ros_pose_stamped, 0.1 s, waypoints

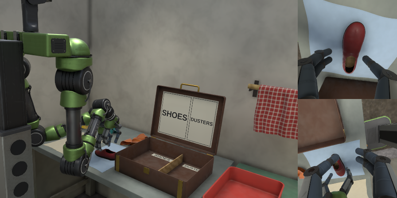R 406 -131 948, 0 0 -100, -99 15 0, 40, tips 0 -29 145, 12 28 147, -12 28 147. L 485 6 857, 1 0 -100, 100 7 1, 75, tips 0 46 145, 12 -46 146, -12 -45 146. Base. Camera -603 -1075 1532, 80 56 -23, 58 -81 5
right_pose: {position: {x: 0.4064, y: -0.1315, z: 0.9482}, orientation: {x: 0.651, y: -0.759, z: 0.001, w: 0.000}}
right_gripper: {position: 0.0397}
right_thumb: {thumb_x: 0.0000, thumb_y: -0.0289, thumb_z: 0.1454}
right_index: {index_x: 0.0115, index_y: 0.0279, index_z: 0.1469}
right_middle: {middle_x: -0.0115, middle_y: 0.0279, middle_z: 0.1469}
left_pose: {position: {x: 0.4855, y: 0.0060, z: 0.8572}, orientation: {x: 0.682, y: 0.731, z: 0.000, w: 0.004}}
left_gripper: {position: 0.0749}
left_thumb: {thumb_x: 0.0000, thumb_y: 0.0465, thumb_z: 0.1451}
left_index: {index_x: 0.0115, index_y: -0.0456, index_z: 0.1462}
left_middle: {middle_x: -0.0115, middle_y: -0.0454, middle_z: 0.1465}
base: {forward: 0.0000, left: 0.0000, turn_left: 0.000}

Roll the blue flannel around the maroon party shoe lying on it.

right_pose: {position: {x: 0.3956, y: -0.1085, z: 0.9361}, orientation: {x: 0.651, y: -0.759, z: 0.000, w: -0.001}}
right_gripper: {position: 0.0400}
right_thumb: {thumb_x: 0.0000, thumb_y: -0.0288, thumb_z: 0.1451}
right_index: {index_x: 0.0115, index_y: 0.0282, index_z: 0.1470}
right_middle: {middle_x: -0.0115, middle_y: 0.0282, middle_z: 0.1470}
left_pose: {position: {x: 0.4650, y: 0.0199, z: 0.8650}, orientation: {x: 0.669, y: 0.743, z: 0.002, w: 0.000}}
left_gripper: {position: 0.0747}
left_thumb: {thumb_x: 0.0000, thumb_y: 0.0468, thumb_z: 0.1451}
left_index: {index_x: 0.0115, index_y: -0.0460, index_z: 0.1462}
left_middle: {middle_x: -0.0115, middle_y: -0.0457, middle_z: 0.1465}
base: {forward: -0.0003, left: -0.0004, turn_left: -0.001}
